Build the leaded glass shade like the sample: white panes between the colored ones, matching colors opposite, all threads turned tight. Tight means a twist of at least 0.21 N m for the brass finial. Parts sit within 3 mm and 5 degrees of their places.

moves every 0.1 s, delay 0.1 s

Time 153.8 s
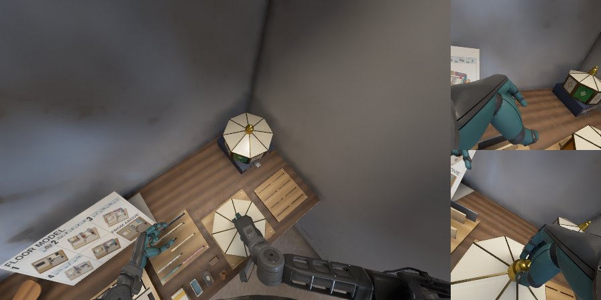C568 R515698247498600505445495583024t516527625i523566625m506566625r490540566e617631210 L445689240565567536549500413032t515486624i515421626m506456574r490460566e369594176 E493569

R499499502500522501500t501522493i499490498m500491497
R496500498500551501500t501520494r500500497
R497499500500559501500t505520494i499489497m500494498r500500497
R498499501500561501500
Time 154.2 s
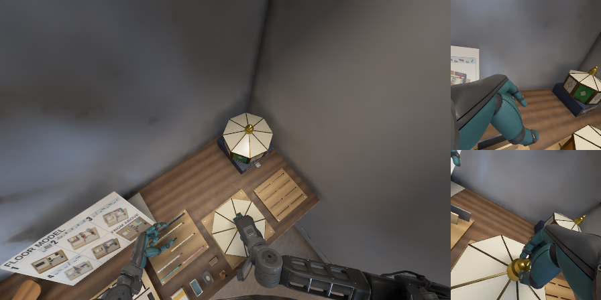C568 R516698247499600505471495595017t511531624i524564625m506562624r490540562e615632208 L445689240565567536549500413032t515486624i515421626m506456574r490460566e369594176 E493569

R498499501500561500500t508520494i498490497r500500497
R498499501500561499500
R498499502500561499500t507517495i498492498m500495498e422513470
R498499502501561499500t502507498i500496499m500498499r500500501
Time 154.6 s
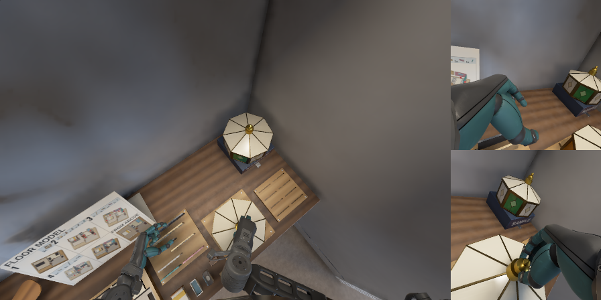C568 R516698246502600504550495586017t513530624i524564625m506561624r490540559e590641189 L445689240565567536549500413032t515486624i515421626m506456574r490460566e369594176 E493569

R498499503501558499500t499500500i501500500m500501500
R499499503501524499500t500498500i501503500m500503500e469500496
R499499502500480500500t501496500i500505500m500505500
R502500501500451500500t503488500i500512500m500511500r500500502
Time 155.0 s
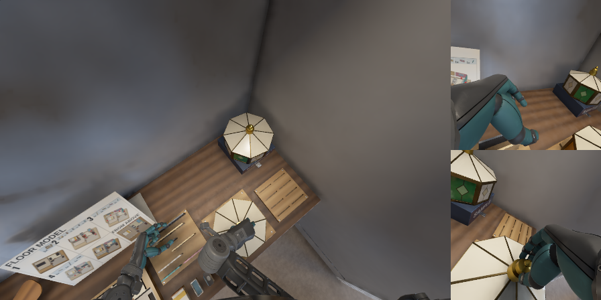C568 R515697247505600503586495551022t511528624i525565625m506565624r490540560e566642182 L445689240565567536549500413032t515486624i515421626m506456574r490460566e369594176 E493569

R501500500500443500500t504488500i499509500m500512501r500500504e573496523
R500500500500442501500t503492500m500508501r500500504
R501500501500442501500t502506500i499496500m500497501r500500504
R501500501500441501500t501515500i500489500m500489500
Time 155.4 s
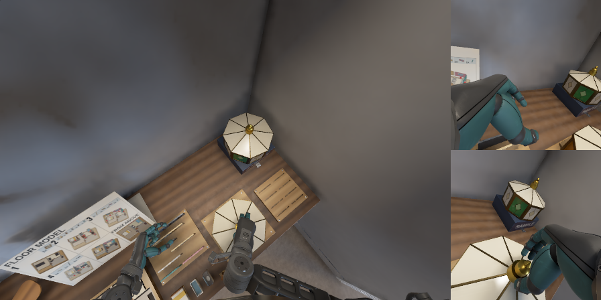C568 R516697247502600505524495597044t514516624i524575625m506576625r490540564e592641191 L445689240565567536548500413032t515486624i515421626m506456574r490460566e369594176 E493569

R500500501500441501500i500489500m500488500
R500500501500442501500t500503500i500499500m500499500
R500500502500445501500t500506498i499500499m500499499r500500499
R500500503500479501500t500514495i499496498m500496497r500500497
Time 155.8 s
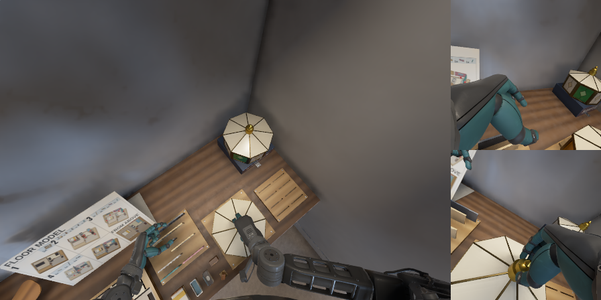C568 R515697247498600505445495583025t516527625i524567625m506567625r490540566e617631210 L445689240565567536549500413032t515486624i515421626m506456574r490460566e369594176 E493569

R499500502499522501500t501520494i499492498m500492497
R496500498499551501500t501517494r500500497
R497499500500560501500t504517495i499491498m500495499r500500497
R497498501501561500500t507517495i499491498m500494498
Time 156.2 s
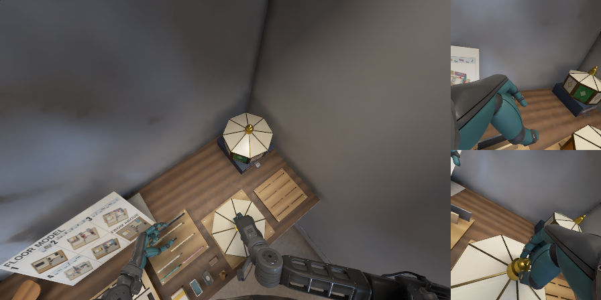C568 R516698247499600505471495595018t512531623i523565624m506563623r490540562e615632208 L445689240565567536549500413032t515486624i515421626m506456574r490460566e369594176 E493569

R497499502500561500500r500500497
R497499502500561500500t507518494r500500497
R497499502501561500500t507516495i499493498m499496498e422512470
R497499503501561499500t503507498i500497499m500498499r500500501
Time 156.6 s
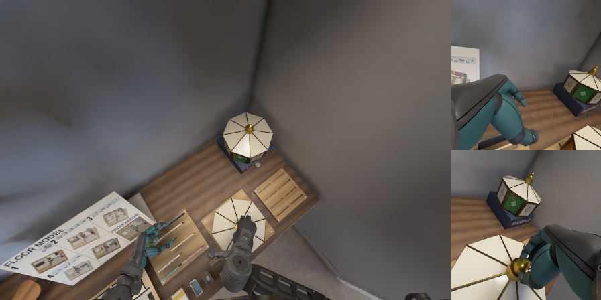C568 R516698246502600504550495586017t512531623i523564625m506562623r490540559e590641188 L445689240565567536549500413032t515486624i515421626m506456574r490460566e369594176 E493569

R498499503500560499500t500499500i500501500m500501500r500500502e427503490
R499499502500543499500t500498500i500503500m501503500
R499499502500521499500t501496500i500505500m500505500e478501504
Rt503490501i500510501m500511501r500500503
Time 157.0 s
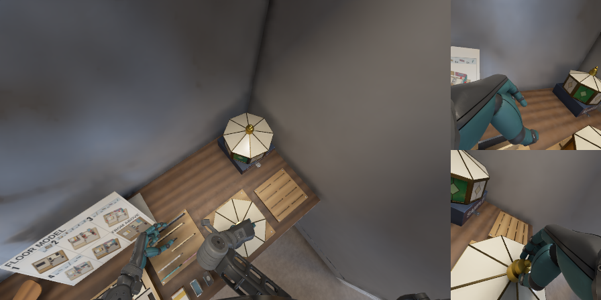C568 R516698247505600502593495537023t510527624i523566625m506564623r490540560e564642182 L445689240565567536549500413032t515486624i515421626m506456575r490460566e369594176 E493569

Rt505489501i500508501m500511502r500500504
Rm500508502r500500504
Rt502497500r500500503
R500500500500500500500t500501500i500501500
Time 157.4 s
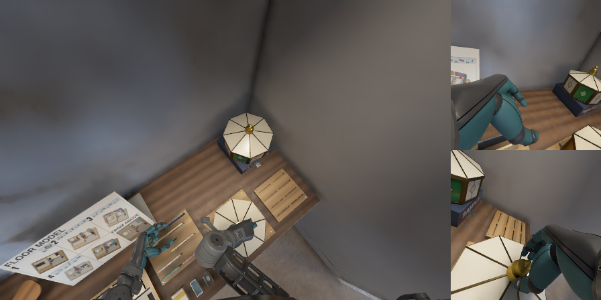C568 R516698247505600502594494535043t515517624i523575625m506575625r490540564e562643183 L445689240565567536549500413032t515486624i515421626m506456574r490460566e369594176 E493569

R500500500500486501500
R501499501501464501500
R502500500501447501500
R501500500501442500500e574496523
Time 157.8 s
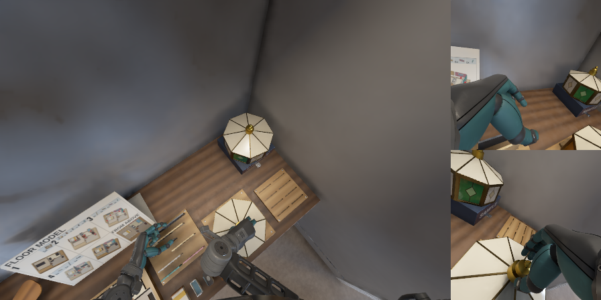C568 R516697247504600504578495562042t515518624i523575625m506576625r490540566e570643184 L445689240565567536548500413032t515486624i515421626m506456574r490460566e369594176 E493569

R500500500500441500500
R501500501500441500500t500502500i500499500m500499500
R501500500500441501500t500512500i500488500m500488500
R500500500500441501500t500512500
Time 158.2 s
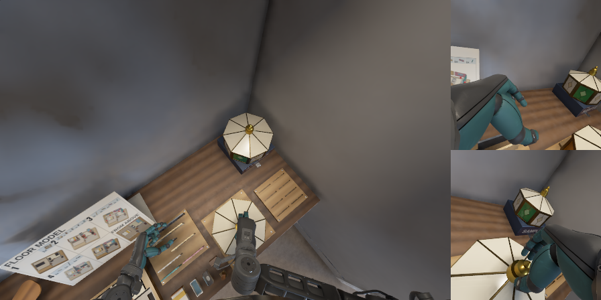C568 R516697247501600506507494600041t515519624i523575626m506575625r490540566e599640196 L445689240565567536549500413032t515486624i515421626m506456574r490460566e369594176 E493569

R499500501500441501500t500505500i500494500m500494500
R499500502500442501500t501506499i500498499m500498499
R500500502500471501500t501513496i499496498m500496497r500500497
R500499502499514501500t501521493i499492497m499492496
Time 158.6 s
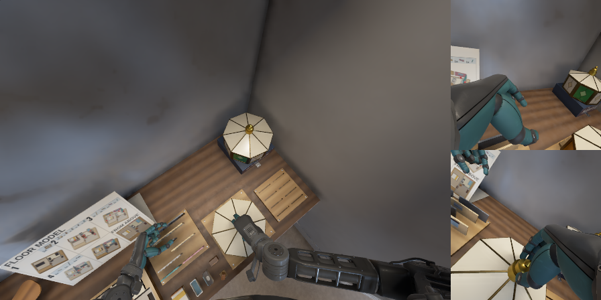C568 R516698248497600505434494574023t516527625i524565625m506566625r490540565e620628216 L445689240565567536549500413032t515486624i515421626m506456574r490460566e369594176 E493569

R497499498499546501500r500500497
R497499500500558501500t503515495m500497499r500500497
R498498501500561501500t506516495i499492498m500496499
R498498501500561500500r500500497
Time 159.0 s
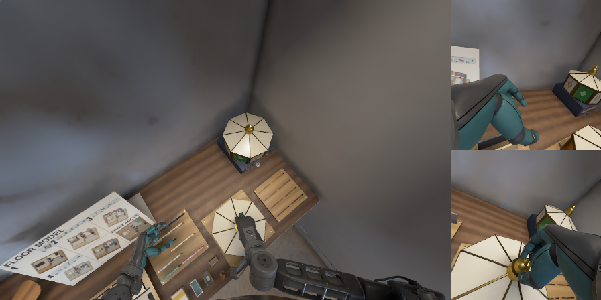C568 R516698247499600505487495599018t512530623i524565624m506562623r490540561e612634205 L445689240565567536549500413032t515486624i515421626m506456574r490460566e369594176 E493569

R498498502500561499500t507519494i499490497m500494498r500500497
R498498502500560499500e424514468
R498498502500560499500t503509498i499496499m500497499r500501500
R498498503501560499500t499500500i500501500m500501500r500500502
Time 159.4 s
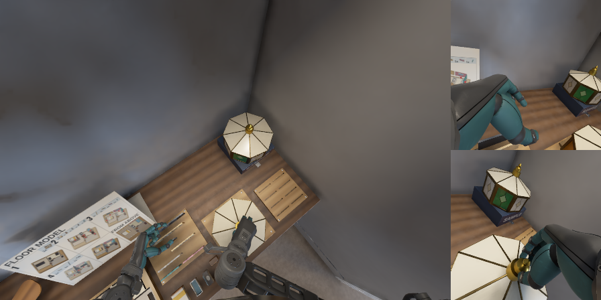C568 R516698246503600504564496577018t513530624i524564624m506561623r490540558e585642187 L445689240565567536549500413032t515486624i515421626m506456574r490460566e369594176 E493569

R498498503501532499500t500498500i500503500m500503500e460501494
R499499502501488500500t501496500i500505500m500505500
R502499502500455500500t503490500i500511500m500510500r500500502
R502500500500443500500t503489500i500508501m500512501r500500504e572496522
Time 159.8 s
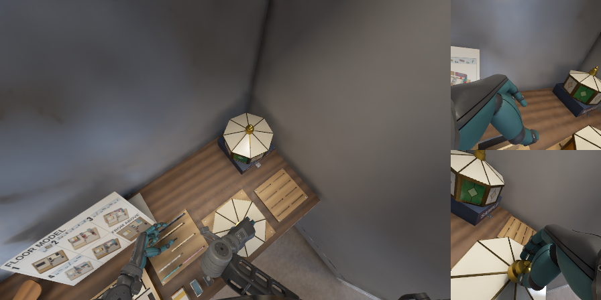C568 R516698247504600504578495563026t512526624i524568625m506566624r490540560e570643184 L445689240565567536549500413032t515486624i515421626m506456574r490460566e369594176 E493569

R500500501501441500500t502492500m500508501r500500504
R501500500501441501500t501501500m500501501r500500504
R501500500500442501500t501514501i500488500m500489501
R500500501500442501500
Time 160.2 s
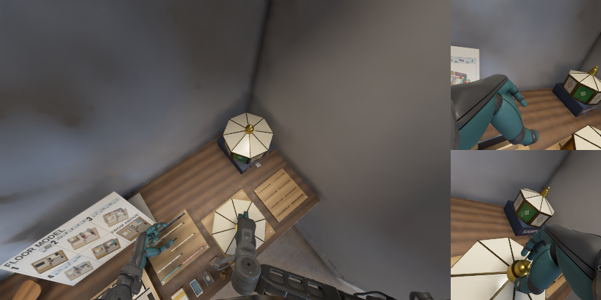C568 R516697247500600506507494600041t515519624i524575626m506575625r490540565e599639195 L445689240565567536548500413032t515486624i515421626m506456574r490460566e369594176 E493569

R500501501500441501500t500508500i500492500
R500501502500442501500t500505498i499498499m500498499
R501500503500470501500t500512496i499496498m500497498r500500497
R500499502500514501500t501520493i498492497m500493496
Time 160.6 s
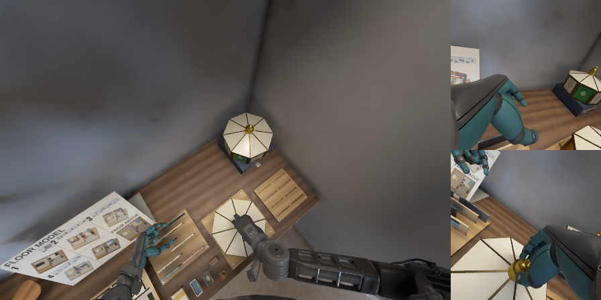C568 R516698247497600505434494574022t516528624i524565625m506565625r490540566e620628216 L445689240565567536549500413032t515486624i515421626m506456574r490460566e369594176 E493569

R497499498499547501500i499491497
R497499500499559500500t503515495m500497498r500500497
R498498501500560500500t505516495i499491497m500496498
R498498501500560500500t506517495r500500497
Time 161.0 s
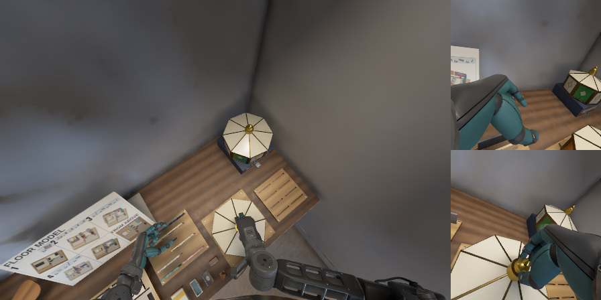C568 R516698247499600505487495599018t512530623i524564625m506562623r490540562e611634204 L445689240565567536549500413032t515486624i515421626m506456574r490460566e369594176 E493569

R498498501500561500500r500500497
R498498502500561499500t506518495i498490498m500494499e423514469
R498498502500561499500t503509498i499495499m500497499r500500499
R498498503500560499500t499500500i500501500m500501500r500500502
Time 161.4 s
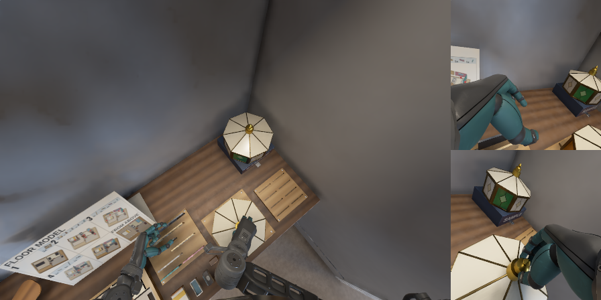C568 R516698246503600504564495577018t513530624i524564625m506562623r490540558e585642187 L445689240565567536549500413032t515486624i515421626m506456574r490460566e369594176 E493569

R499499502501532499500t500498500i500503500m500503500
R499499502501488499500t501496500i500505500m500505500e515501506
R502499501501454500500t503490500i500510500m500510500r500500502
R502500501500443500500t503489500i500508500m500512501r500500504
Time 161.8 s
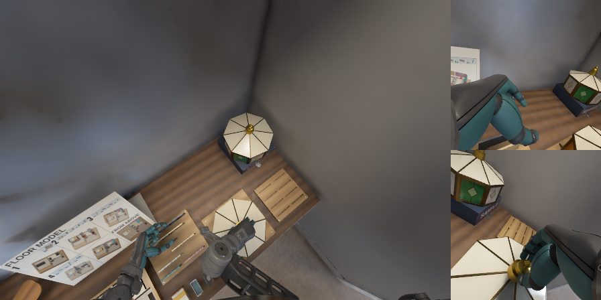C568 R516698247504600504578495563026t512526624i524568625m506566624r490541561e570643183 L445689240565567536549500413032t515486624i515421626m506456574r490460566e369594176 E493569

R500500500500441500500t502493500i500506500m500508501r500500504
R500500500500441500500t502501500i500500501m500501501r500500504e572485538
R501500501500442501500t501514501i500489501m500489501
R501501502500442501500t501513500i500489500
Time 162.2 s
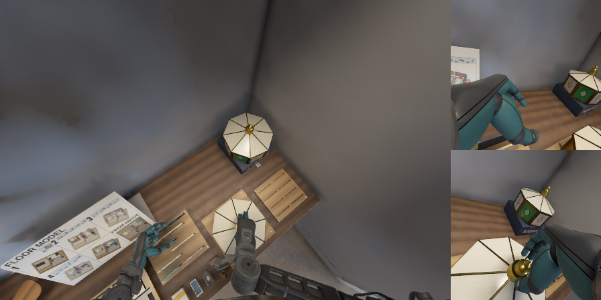C568 R516698247501600506507494600040t515519624i524574626m506575625r490540565e598639194 L445689240565567536548500413032t515486624i515421626m506456574r490460566e369594176 E493569

R499501501500441501500t500510500i500493499m500489500
R499500501500442501500t500499500i500496500
R501499503500470501500t499506498i500496499m500499499
R501500502499514501500t500515495i499493498m500496497r500500497
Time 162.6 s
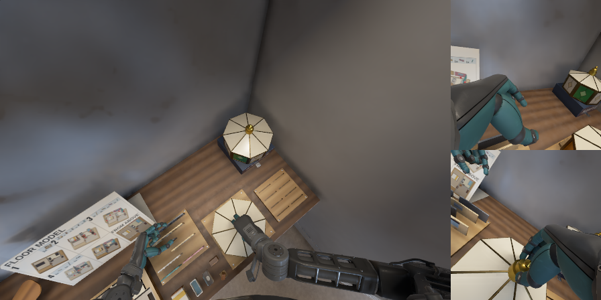C568 R516698247497600505434494575023t516526625i524564626m506564626r490540566e620628216 L445690240565567536549500413032t515486624i515421626m506456574r490460566e369594176 E493569

R498500498499547501500t501523492i498490496m500493496
R498499499500558501500t504521493i498489496
R498499501500560500500i498488497r500500497
R498498501500560500500t507520494
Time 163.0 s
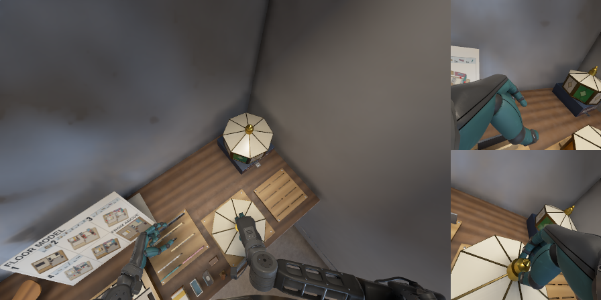C568 R516698247499600505487495599018t512530624i524564625m506562624r490540563e612634204 L445690240565567536549500413032t515486624i515421626m506456574r490460566e369594176 E493569

R498498501500561499500r500500497
R498499502500561499500t507519494i498489497r500500497
R498499502500560499500t503510497i499495498m500497499r500500499e423508476
R498499503500560500500t499500500i500501500m500501500r500500502
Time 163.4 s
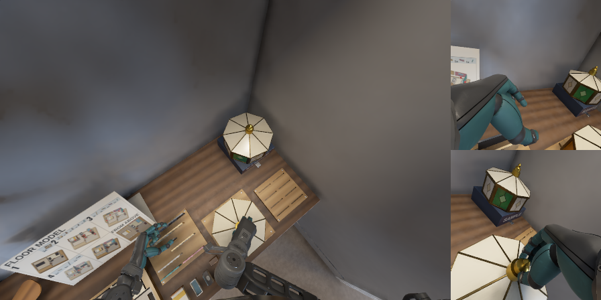C568 R516698246503600504564496576018t513529624i524564626m506562624r490540559e584642187 L445689240565567536549500413032t515486624i515421626m506456575r490460566e369594176 E493569

R498499502500546499500t499498500i500503500m500503500
R499499502500524499500t501497500i500505500m500505500
Rt503490500i500512500m500511500r500500502
Rt504489500i500510500m500512501r500500503
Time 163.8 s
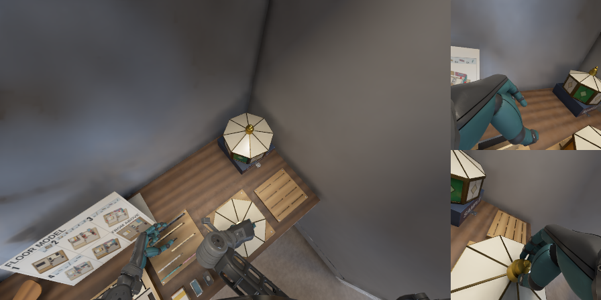C568 R516698247504600502593495535026t512525624i524567625m506566624r490540562e562642182 L445689240565567536549500413032t515486624i515421626m506456574r490460566e369594176 E493569

Rt503492500m500508501r500500503
Rt502498500i500501500r500500503
R500500500500486500500
R499500500501464500500e546503508
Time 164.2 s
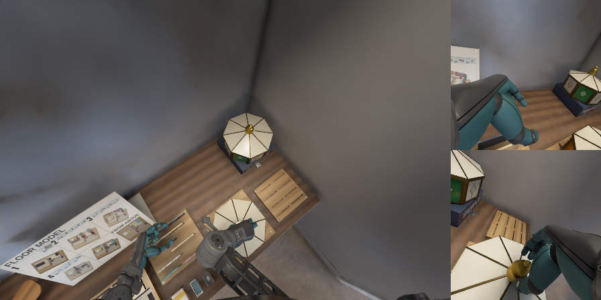C568 R516698247505600502593495536044t515517624i524576626m507576625r490540565e562642182 L445689240565567536549500413032t515486624i515421626m506456574r490460566e369594176 E493569

R501500499501447500500
R502500499500442500500
R501500500500441500500
R500500501500441501500t500501500i500498500e573485538
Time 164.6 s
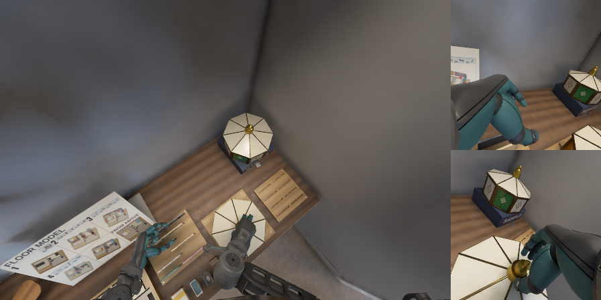C568 R516698247503600505547494588043t515517624i524575626m507576625r490540566e584642187 L445689240565567536548500413032t515486624i515421626m506456574r490460566e369594176 E493569

R500500501500441501500t500512500i500487500m500489500
R500500501500441501500
R500500500500441501500t500511500i500494499m500488500
R500500501500442501500t500503500i500496499m500495500
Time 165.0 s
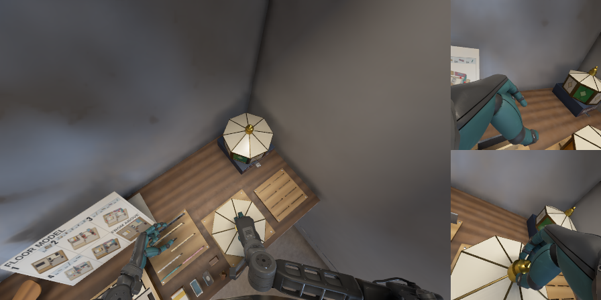C568 R515698247499600505466495594024t515527624i524564626m507566625r490540566e611635204 L445689240565567536549500413032t515486624i515421626m506456574r490460566e369594176 E493569

R501500502500470501500i499496499m500500499
R500500502500514501500t499510497i499492499m500497498r500500498
R498500499499547501500t500520494i498490498m499494497r500500497
R499499499499558500500t502522493i498489497m499493497
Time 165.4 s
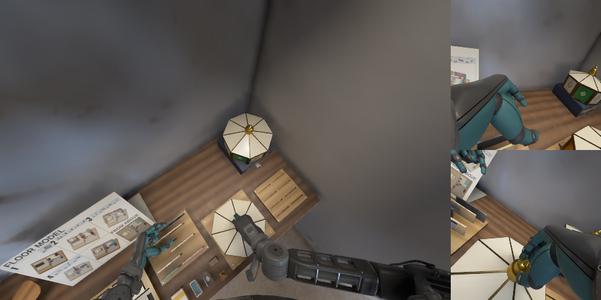C568 R516698247497600505449494586021t514527624i524563625m507564624r490540565e620629215 L445690240565567536549500413032t515486624i515421626m506456575r490460566e369594176 E493569

R499499500500560500500t505522493i498488496m499491497r500500497
R499499501501560499500r500500497
R499499501500560499500t506521493
R499499501500560500500t506520494r500500497
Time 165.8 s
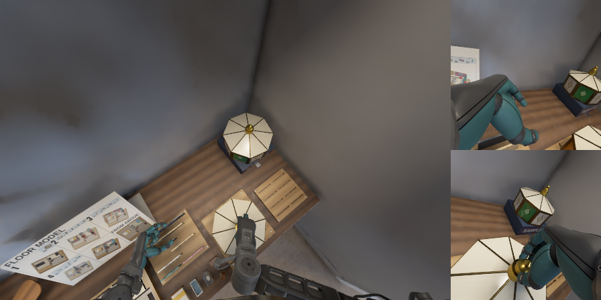C568 R516698247501600505528495596019t513528624i524562625m505563624r490540561e598639194 L445689240565567536549500413032t515486624i515421626m506456574r490460566e369594176 E493569

R499499501500560500500t503510498i499495499m500497499r500500499e424507476
R499499501500560499500t499500500i500501500m500501500r500500501
R499499501500532499500t499498500i500503500m500503500r500500502
R500499500500488499500t500496500i500505500m500505500e515501505
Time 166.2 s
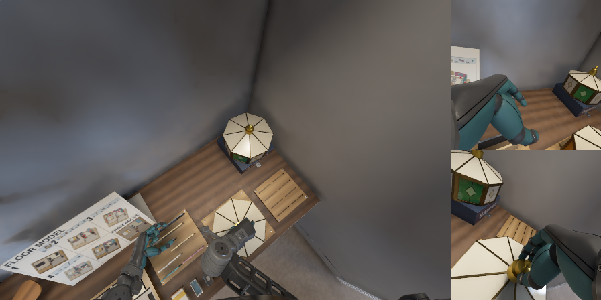C568 R515698247504600503588495547021t512527624i525563626m505564624r490540560e569642182 L445689240565567536549500413032t515486624i515421626m506456574r490460566e369594176 E493569

R502500500500454500500t501489500i500513500m500510500r500500502
R502500501500442500500t502491500i499511500m501512500r500500503
R500500501500441500500t502494500m501507501r500500504
R500500500501441501500t502502500i499498500m501500501r500500504e573486537
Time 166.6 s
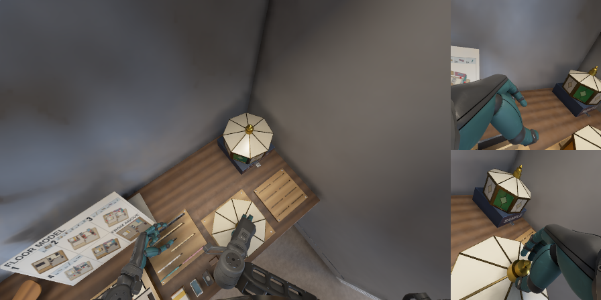C568 R516698247503600505546495589042t514518624i524575626m506575625r490540563e584642187 L445689240565567536548500413032t515486624i515421626m506456574r490460566e369594176 E493569

R500500500500442501500t501513500i500487500m500489501
R501500501500442501500m500488500
R500500502500441501500t500502500i500497500m500497500
R500500502500441501500t501506499i499498499m500498499r500500499
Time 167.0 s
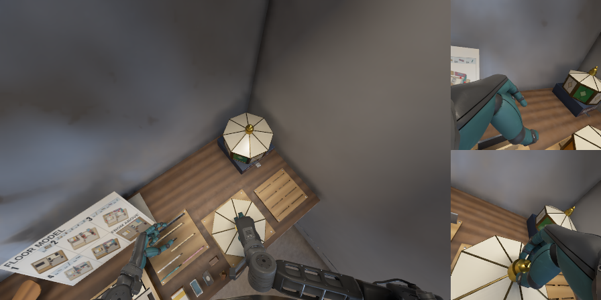C568 R515698247499600505467495594023t515527625i524565626m506566626r490540566e611635203 L445689240565567536549500413032t515486624i515421626m506456574r490460566e369594176 E493569

R500499502500470501500t501513496i499494498m500496498r500500497
R499499501500515501500t502523493i499488497m500489496
R497500499499547501500t501521493r500500497
R497499500500558501500t503518494m500495498r500500497
